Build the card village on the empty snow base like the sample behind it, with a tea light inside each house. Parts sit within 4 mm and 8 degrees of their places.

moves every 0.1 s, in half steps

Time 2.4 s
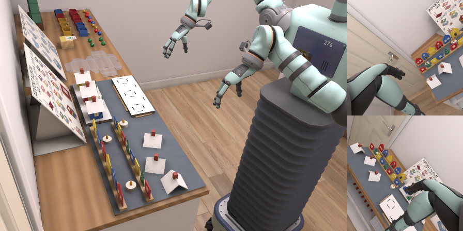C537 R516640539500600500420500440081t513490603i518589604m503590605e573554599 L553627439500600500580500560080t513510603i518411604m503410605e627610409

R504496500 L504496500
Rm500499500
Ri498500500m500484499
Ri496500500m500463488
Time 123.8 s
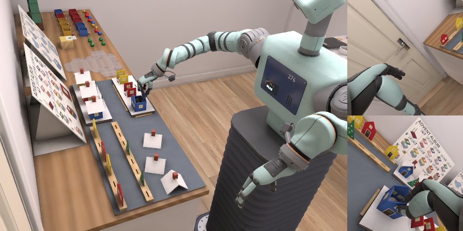C537 R483690531492600498403492476000t513531605i514542605m506537554e561646591 L562641361500600500591500542080t513510603i518411604m503410605e654594346

Rt500499500i500501500
Ri500501500
Rt500498500i500501500
Rt500498500i499502501
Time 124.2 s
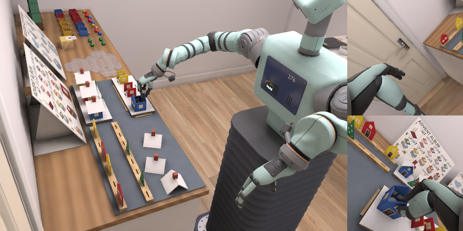C537 R483690531492600498403492476000t513529605i514544605m506537554e561646591 L562641361500600500591500542080t513510603i518411604m503410605e654594346

Rt500496500i499503501
Rt500493500i499510500m500499503
Rt500495500i499508500m500500505
Rt500499500i499506499m500498504
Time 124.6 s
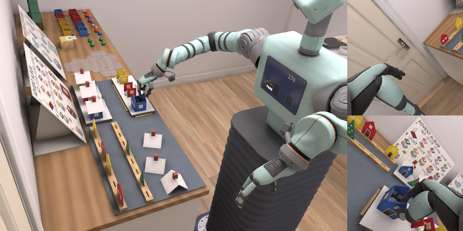C537 R483690531492600498403492476009t512523605i513552606m506537558e561646591 L562641361500600500591500542080t513510603i518411604m503410605e654594346

Rt500502500m500499503
R502488502t500503500m500499503
R502474502m499501503
R502456498m500500502
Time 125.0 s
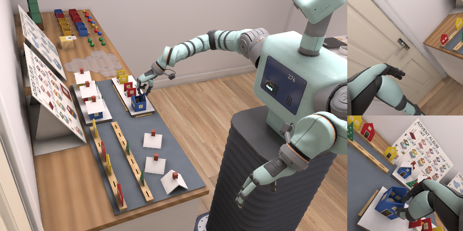C537 R483687532492600498403492476006t513526605i513553605m505536561e561645591 L562641361500600500591500542080t513510603i518411604m503410605e654594346

R502442496m500501501
R501438480i500499500
R500442454
R499452430500498500500
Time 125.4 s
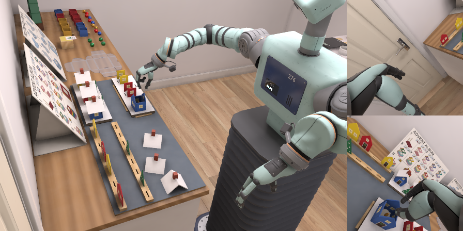C537 R483675524492600498403492476006t513526605i513553605m506536562e555638591 L562641361500600500591500542080t513510603i518411604m503410605e654594346

R498462410e430512453
R496470398e423526437
R495476394500498500500e423530425
R497480392
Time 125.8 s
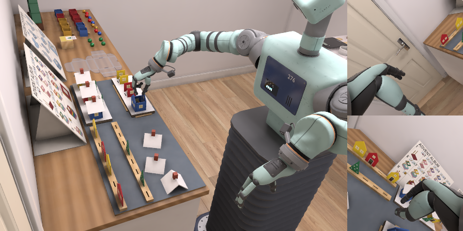C537 R481670505492600499403492475006t513526605i513552605m506537562e539642578 L562641361500600500591500542080t513510603i518411604m503410605e654594346

R499482392498498500500
R497486392
R497490392498498500500
R497492394498496500500
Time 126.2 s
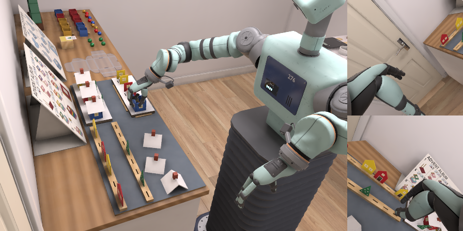C537 R480667478493600498404493474006t513526605i513552605m506537562e525647557 L562641361500600500591500542080t513510603i518411604m503410605e654594346

R497494394
R497498394
R497498394498498502500
R497500394
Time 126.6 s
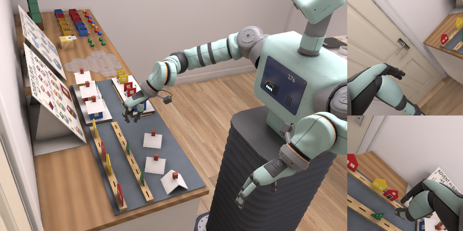C537 R478667454493600498404493472006t513526605i513552605m506537562e518648534 L562641361500600500591500542080t513510603i518411604m503410605e654594346

R496502396
R496506396498498500500
R496510396
R494512396498498502500
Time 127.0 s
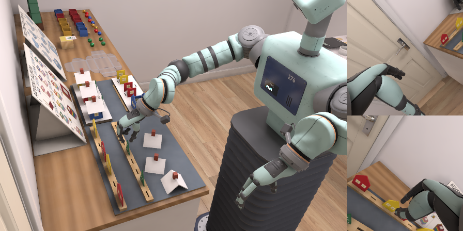C537 R477669430493600498405493471006t513526605i513552605m506537562e518646511 L562641360500600500591500542080t513510603i518411604m503410605e654594346

R494516398498498502500
R494522402
R496530408498498500500
R495540426
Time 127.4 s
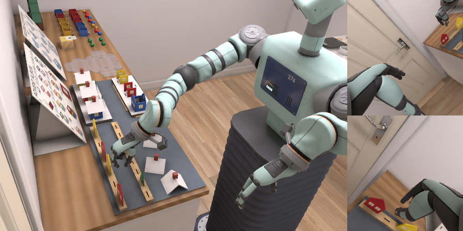C537 R476675408493600499405493470006t513526605i513552605m506537562e523640489 L562641360500600500591500542080t513510603i518411604m503410605e654594346

R496548450
R497554474
R498556494
R500546504
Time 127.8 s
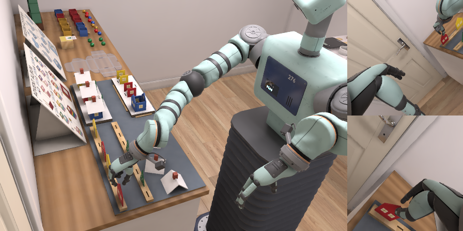C537 R475687402493600498405493470006t513526605i513552605m506537562e529640479 L562641360500600500591500542080t513510603i518411604m503410605e654594346

R500534506
R500518504
R502504502
R502498504
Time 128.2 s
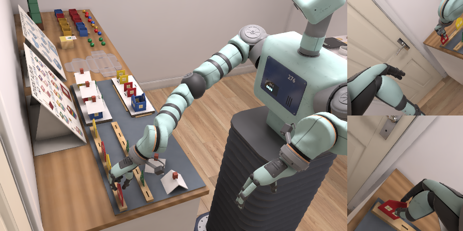C537 R475691402493600498405493470006t513526605i513552605m506537562e531641479 L562641360500600500591500542080t513510603i518411604m503410605e654594346

hold
hold
hold
hold
R502496506
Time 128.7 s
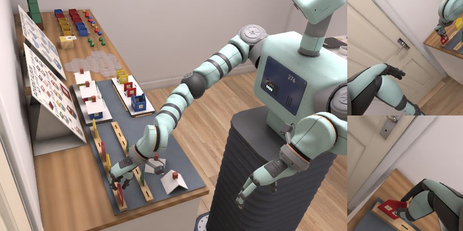C537 R475691402493600498405493470006t513526605i513552605m506537562e531641479 L562641360500600500591500542080t513510603i518411604m503410605e654594346

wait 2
Rt500501500i500499500
Rt500506500i501495500
hold
Rt500506500i501494500
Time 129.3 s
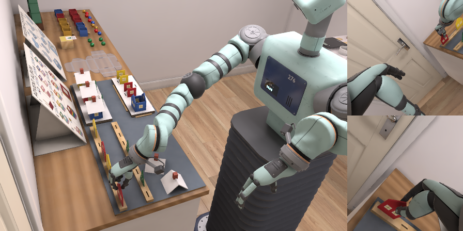C537 R475691402493600498405493470002t513529605i513550606m506537562e530641479 L562641360500600500591500542080t513510603i518411604m503410605e654594346

Rt500506500i500495500
Rt500505500i500495500
Rt500503499i500497499
Rt501506497i502492497m500500498
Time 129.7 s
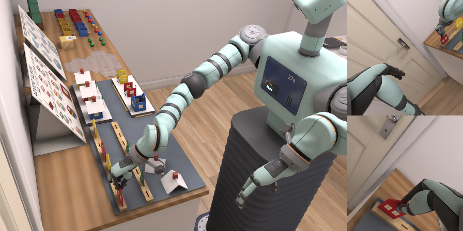C537 R475691402493600498405493470000t512533605i514546606m506537562e530641479 L562641360500600500591500542080t513510603i518411604m503410605e654594346

Rt501507497i501493497m500500497
R502490504t501512496i501493497
R502476502t501512497m500500497
R502458508i501495498
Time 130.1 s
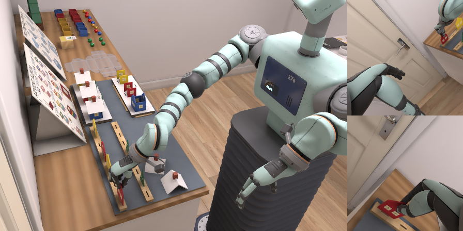C537 R475689402493600498405493470000t512532605i514542605m506537559e530641480 L562641360500600500591500542080t513510603i518411604m503410605e654594346

R499444518
R496440540m500500497e466496545
R493444566e459504570
R490454588
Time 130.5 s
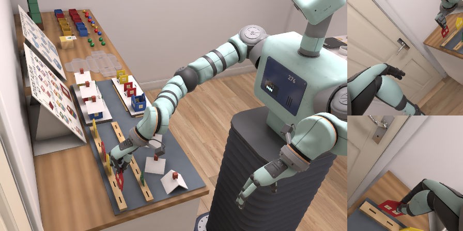C537 R475678408493600497405492470000t512532606i514542605m506537556e523641490 L562641360500600500591500542080t513510603i518411604m503410605e654594346

R488462602
R487472608
R489478608
R489482608e486508595
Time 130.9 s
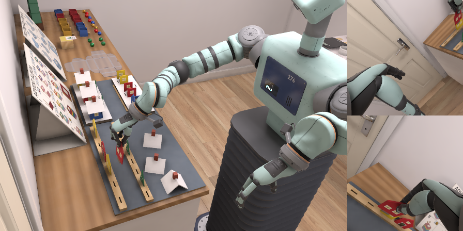C537 R472671432493600497405492470000t512532606i514543605m506537555e517646511 L562641361500600500591500542080t513510603i518411604m503410605e654594346

R487486610e492502598
R485488609e498502596
R485490609e504500594
R487494610e510496595
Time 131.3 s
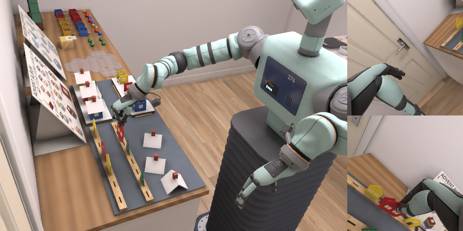C537 R469668455493600497405492470000t512532606i514543605m506537555e517646533 L562641361500600500591500542080t513510603i518411604m503410605e654594346

R487494610
R487494610
R487496610t503512496m500501499
R487498608
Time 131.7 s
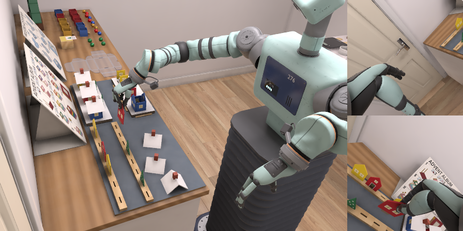C537 R466668476493600497405492470000t512532606i514543605m506537555e522644554 L562641361500600500591500542080t513510603i518411604m503410605e654594346

R487498608
R487500608
R487502608
R487502608
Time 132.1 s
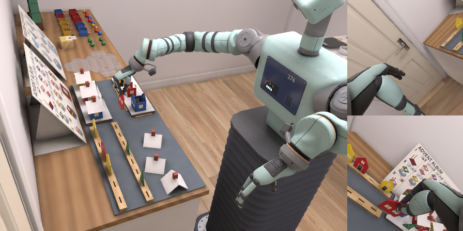C537 R463668503493600497405493470000t513532605i514543605m506538554e531639571 L562641361500600500591500542080t513510603i518411604m503410605e654594346

R487504606
R487508606
R487510606
R489514606e542486538
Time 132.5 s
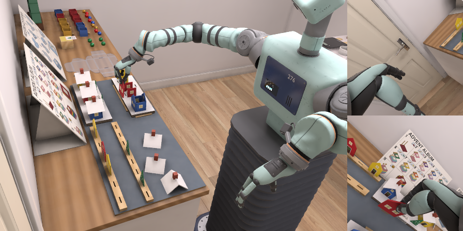C537 R460670526493600497405493470000t513532605i514543605m506538554e541632583 L562641361500600500591500542080t513510603i518411604m503410605e654594346

R490518604
R490524598
R490530586
R495536566
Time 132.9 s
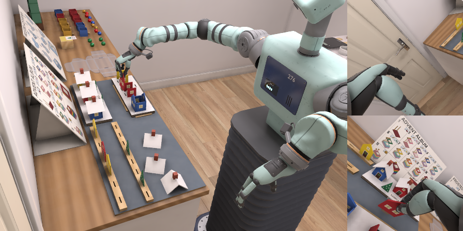C537 R457676548493600497405493470000t513532605i514543605m506538554e548632589 L562641361500600500591500542080t513510603i518411604m503410605e654594346

R504542542
R509540522
R510528510
R508514502
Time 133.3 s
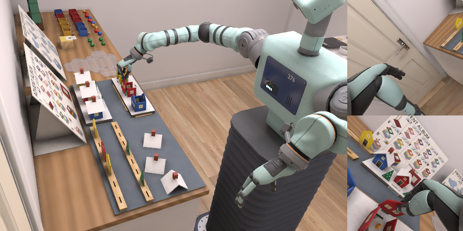C537 R458685554493600497405493470000t513533605i514543605m506538554e551635590 L562641361500600500591500542080t513510603i518411604m503410605e654594346

R506504498
hold
R502496500
hold
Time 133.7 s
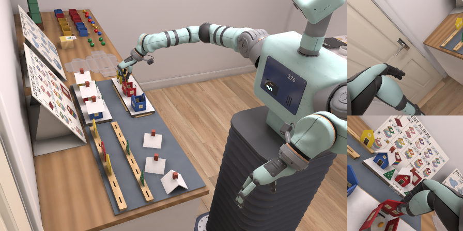C537 R459686554493600498405493470000t513533605i514543605m506538554e552636590 L562641361500600500591500542080t513510603i518411604m503410605e654594346

R502496500502502496500
R502498500507506486500
R502500500509506486500
R502500498504504494500
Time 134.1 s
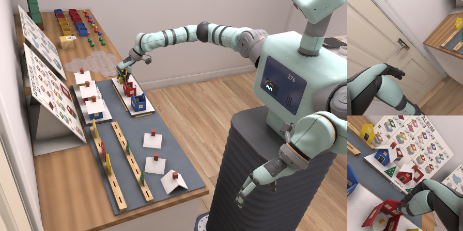C537 R459686554501600502404501473000t513533605i514543605m506538554e549634588 L562641361500600500591500542080t513510603i518411604m503410605e654594346

R504500498
R504500500
R502502502
R502506500
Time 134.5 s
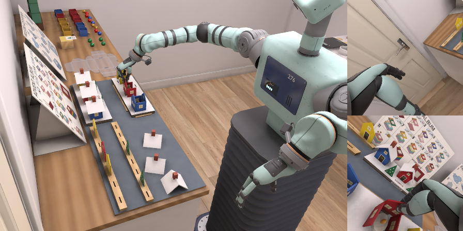C537 R459687554501600502404501473000t513533605i514543606m506538554e549635588 L562641361500600500591500542080t513510603i518411604m503410605e654594346

R502508500
R502508500
R502508500
R502504500
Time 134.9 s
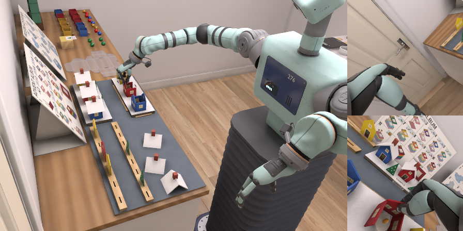C537 R459690554501600502404501473000t513533605i514543606m506538554e549636588 L562641361500600500591500542080t513510603i518411604m503410605e654594346

hold
hold
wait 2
R502498498
R502498496
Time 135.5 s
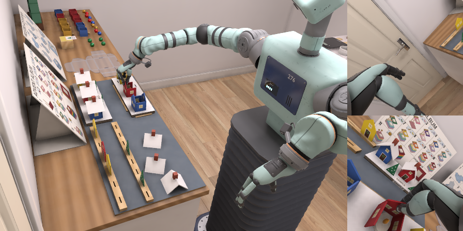C537 R459690554500600502404501473000t513533605i514543606m506538554e549637587 L562641361500600500591500542080t513510603i518411604m503410605e654594346

hold
hold
Rt501511497i500495499
Rt500505499i500498500
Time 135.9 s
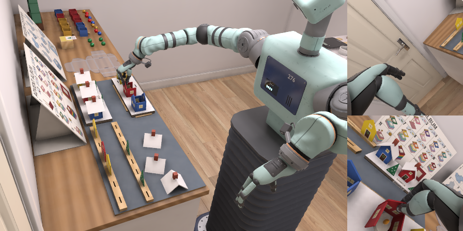C537 R459690554500600502404501473000t513533605i514544606m506538554e549637587 L562641361500600500591500542080t513510603i518411604m503410605e654594346

Rt500499500i501500500
R504496500t500498500i501500500
Rt501498500i500501500
Rt501498499i499503500
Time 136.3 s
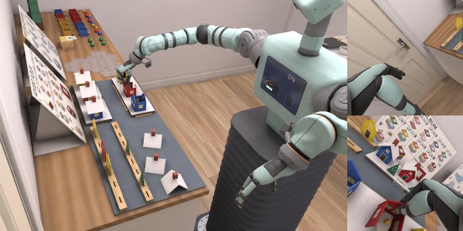C537 R459690554501600502404501473000t512531606i515544606m506538554e549637588 L562641361500600500591500542080t513510603i518411604m503410605e654594346

Rt501497499i499505500
Rt500493499i498514500m500499504
Ri498515499m500500505
Rt500498500i499506499m500500505
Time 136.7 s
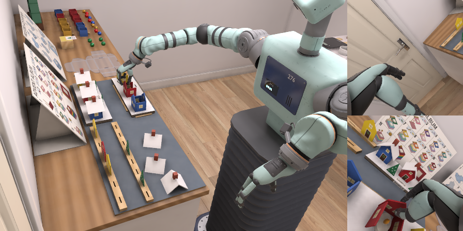C537 R459690554501600502404501473009t513524605i513555605m506537558e549637588 L562641361500600500591500542080t513510603i518411604m503410605e654594346

Rm500500502
R502486500i500497500m500500502
R502472500t500501500
R502456498m500500502
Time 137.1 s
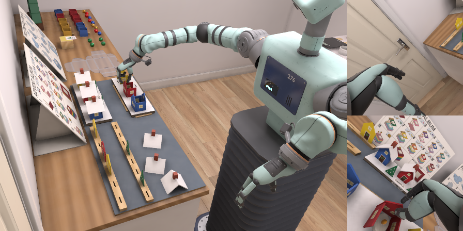C537 R459688554501600502404501473007t513525605i513553605m506537560e549635588 L562641361500600500591500542080t513510603i518411604m503410605e654594346

R502440494
R501436476
R500440454m500500501
R499450428
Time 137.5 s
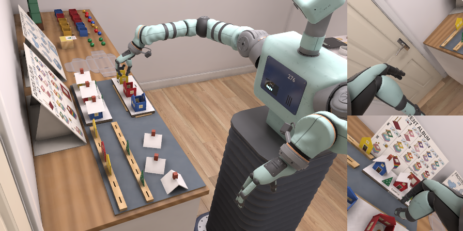C537 R459674547500600502404501473007t513526605i513553605m506537562e546628588 L562641361500600500591500542080t513510603i518411604m503410605e654594346

R498460408498498502500
R496470398498498504500
R497476394498498504500
R499482392
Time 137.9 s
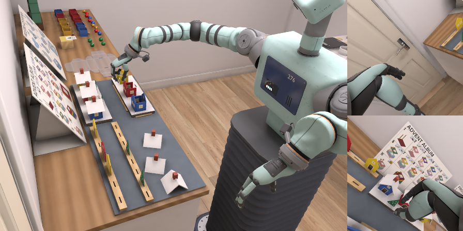C537 R458669527499600501404499472007t513526605i513553605m506537562e537631580 L562641361500600500591500542080t513510603i518411604m503410605e654594346

R499486392498498502500
R499490392498498504500
R499494392e455534428
R499498392498498502500
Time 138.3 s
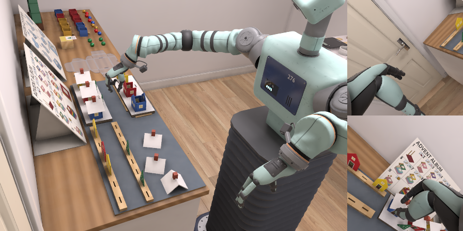C537 R456667500497600500404497471007t513526605i513553605m506537562e527637566 L562641361500600500591500542080t513510603i518411604m503410605e654594346

R497500394498498502500
R497502394498498504500
R499506394
R499510394496500504500
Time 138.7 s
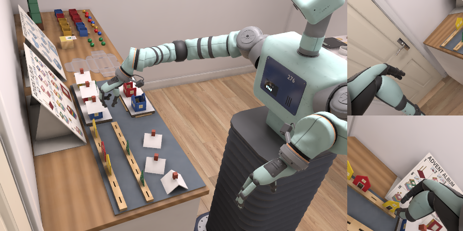C537 R455669476495600499405495470007t513526605i513553605m506537562e519641548 L562641361500600500591500542080t513510603i518411604m503410605e654594346

R498514396
R498524400498498504500
R498532408
R499542428
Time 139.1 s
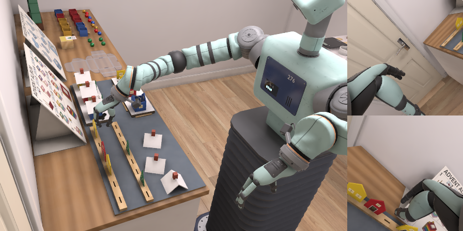C537 R454675454494600498405494470007t513526605i513553605m506537562e516644528 L562641360500600500591500542080t513510603i518411604m503410605e654594346

R500552452498500502500
R501556476
R500556494
R502546502
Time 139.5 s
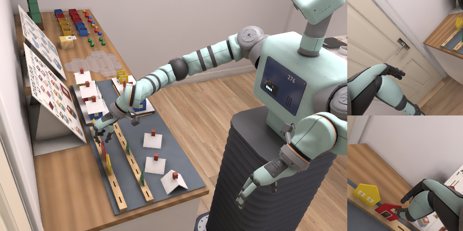C537 R454686448493600498405493470007t513526605i513553605m506537562e518649521 L562641360500600500591500542080t513510603i518411604m503410605e654594346

R502532506
R502516504
hold
hold
hold
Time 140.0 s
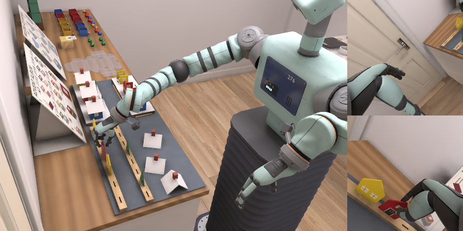C537 R454691449493600498405493470007t513526605i513553605m506537562e519651521 L562641361500600500591500542080t513510603i518411604m503410605e654594346

hold
hold
R500496504
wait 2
Rt500502500i500499500
Rt500506500i501495500
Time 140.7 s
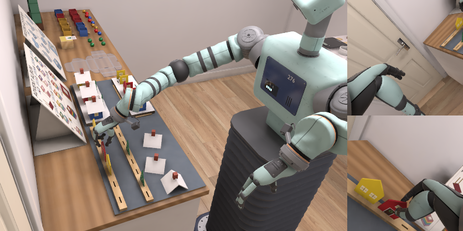C537 R454691449493600497405493470006t513526605i513552605m506537562e519651521 L562641361500600500591500542080t513510603i518411604m503410605e654594346

hold
Rt500506500i501495500
Rt500505500i500495500
Rt500505500i500495500
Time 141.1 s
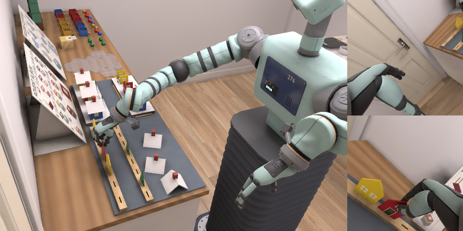C537 R454691449493600497405493470000t513532605i514547606m506537562e519651521 L562641361500600500591500542080t513510603i518411604m503410605e654594346

Rt500503499
R502488502t500505498i501495498
R502476504t501507497i502493497m500500497
R502456506i501494497
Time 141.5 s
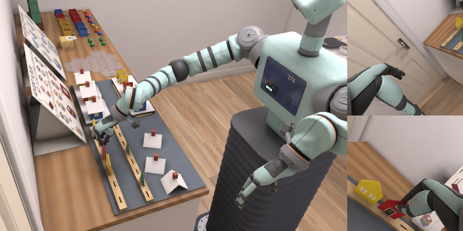C537 R454689449493600497405493470000t513534605i514545606m506537561e518650521 L562641360500600500591500542080t513510603i518411604m503410605e654594346

R502438508t501509497i501492497
R505426524m500500497
R510422544e488470544
R513428569
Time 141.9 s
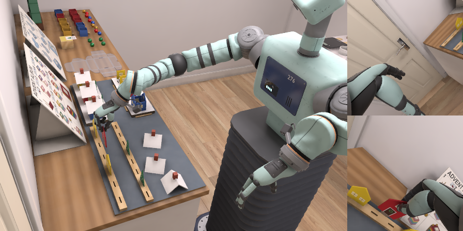C537 R455674454493600497405492470000t513534604i514545606m506537557e516645527 L562641360500600500591500542080t513510603i518411604m503410605e654594346

R514438585t501508498m500500497
R516454595
R518464601
R518472603
